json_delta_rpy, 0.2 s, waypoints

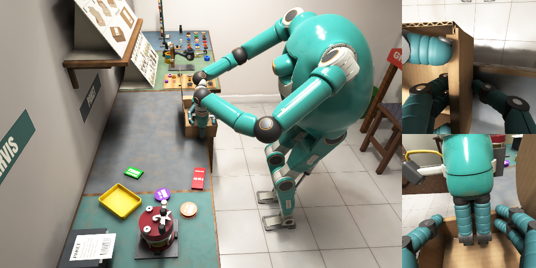R 501 97 76, -3 89 -45, 100 1 -5, 76, tips 0 -48 145, 12 47 146, -12 45 147. L 508 115 22, 0 -21 -98, -1 98 -21, 7, tips 0 11 144, 12 -13 146, -12 -12 145. Base. Camera 551 1109 838, -3 -77 -63, -100 4 0

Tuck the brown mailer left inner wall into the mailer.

{"right": {"position": {"x": 2.0, "y": -3.3, "z": 3.7}, "rotation": {"roll": -1.7, "pitch": -1.4, "yaw": -0.1}, "grip": 0.54, "thumb": {"thumb_x": 0.0, "thumb_y": 8.1, "thumb_z": 0.4}, "index": {"index_x": 0.0, "index_y": -0.8, "index_z": 0.2}, "middle": {"middle_x": 0.0, "middle_y": -0.1, "middle_z": 0.0}}, "left": {"position": {"x": 0.3, "y": 0.2, "z": -1.4}, "rotation": {"roll": 0.1, "pitch": 0.1, "yaw": -0.1}, "grip": 0.04, "thumb": {"thumb_x": 0.0, "thumb_y": -0.9, "thumb_z": 0.1}, "index": {"index_x": 0.0, "index_y": 2.7, "index_z": -1.0}, "middle": {"middle_x": 0.0, "middle_y": 1.8, "middle_z": -0.8}}, "base": {"forward": 0.1, "left": 0.0, "turn_left": 0.0}}
